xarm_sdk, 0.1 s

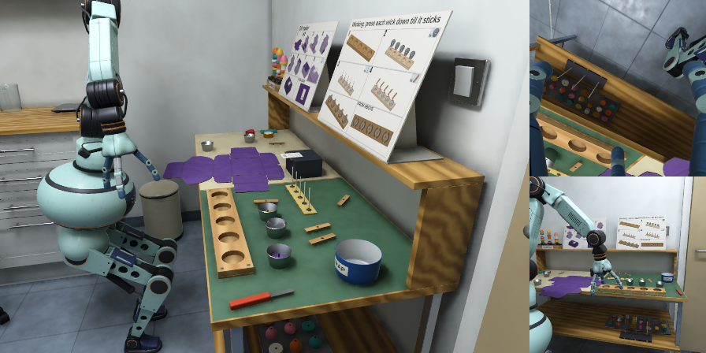R 124 -359 112, 11 -11 -99, -1 99 -11, 142, tips 0 -82 147, 71 41 147, -71 41 147. Base. Camera 381 -1315 503, 13 92 -38, 99 -14 -1
arm.set_servo_cartesian([124.0, -358.7, 112.3, -173.5, 6.1, -178.8])
arm.set_gripper_position(850)
arm.move_thumb(0.0, -81.8, 146.7)
arm.move_index(70.8, 40.8, 146.7)
arm.move_middle(-70.7, 40.8, 146.7)
base.move(0.0, 0.0, 0.0)

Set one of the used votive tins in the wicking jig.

arm.set_servo_cartesian([189.2, -362.6, 110.0, -168.3, 11.9, -178.6])
arm.move_index(70.7, 40.7, 146.8)
